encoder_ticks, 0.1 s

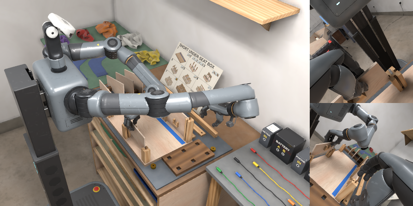R joints 87 70 -92 33 161 -115 -107, 545 -448 301, -5 31 -95, -17 93 31, 46, tips 17 16 123, 26 78 125, 6 78 125, -13 40 66. L joints 99 6 -98 69 -38 86 62, 301 -167 167, -6 4 -100, 99 -14 -6, 0, tips 17 -37 123, 24 -55 125, 6 -53 124, -13 -50 121. Torso joints 708. Base. Camera -204 -1165 1196, 42 66 -62, 84 -54 1
3037,2844,1000,2427,3880,740,831,46,17,16,123,26,78,125,6,78,125,-13,40,66,3174,2113,930,2833,1621,3027,2748,0,17,-37,123,24,-55,125,6,-53,124,-13,-50,121,708,0,0,2048

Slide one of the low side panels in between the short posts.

3037,2844,1000,2427,3880,740,831,46,17,16,123,27,78,125,6,78,125,-13,40,67,3169,2110,926,2832,1618,3023,2746,0,21,-67,110,22,-33,114,6,-48,121,-13,-45,118,708,0,0,2048
